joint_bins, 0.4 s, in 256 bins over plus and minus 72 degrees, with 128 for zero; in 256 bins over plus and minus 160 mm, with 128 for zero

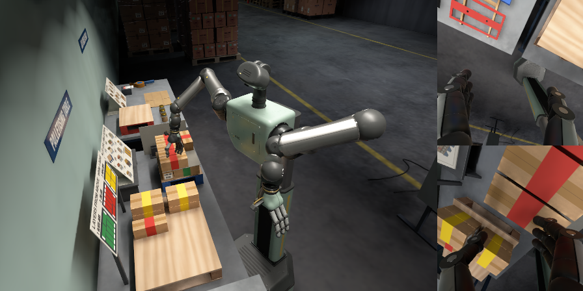R joints 61 118 -98 115 -41 4 -110, 247 -584 311, 23 7 -97, -93 -27 -24, 79, tips 0 -49 145, 23 48 147, 0 47 146, -23 47 146. L joints 3 127 9 140 -66 31 -121, 332 354 552, 0 0 -100, 0 -100 0, 126, tips 0 76 145, 23 -74 147, 0 -74 147, -23 -74 147. Torso joints 863. Base. Camera 896 834 1364, -49 -68 -55, -80 60 -3

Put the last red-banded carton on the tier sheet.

128 99 146 130 105 116 134 160 128 128 128 128 128 128 128 128 128 128 128 128 128 128 128 128 128 128 128 255 128 128 128 128 128 128 128 128 128 128 128 128 127 128 128 128
